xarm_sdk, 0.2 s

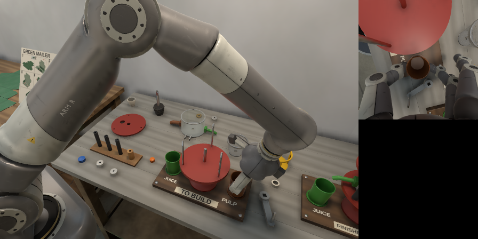R 535 -279 85, 3 29 -96, 100 -2 3, 47, tips 0 -37 176, 30 95 176, 0 33 178, -30 94 176. Base. Camera 98 -404 658, 60 51 -61, 63 -77 -3
arm.set_servo_cartesian([534.6, -278.6, 85.4, 178.4, -17.1, 89.2])
arm.set_gripper_position(265)
arm.move_thumb(0.0, -37.4, 175.8)
arm.move_index(30.3, 95.0, 176.1)
arm.move_middle(0.0, 33.4, 177.9)
arm.move_ring(-30.3, 94.2, 176.2)
base.move(0.0, 0.0, 0.0)

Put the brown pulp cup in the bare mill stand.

arm.set_servo_cartesian([534.8, -278.6, 82.3, 178.4, -17.1, 89.2])
arm.set_gripper_position(184)
arm.move_thumb(0.0, -27.8, 173.8)
arm.move_index(30.3, 94.6, 176.2)
arm.move_middle(0.0, 20.7, 174.8)
arm.move_ring(-30.3, 94.0, 176.3)
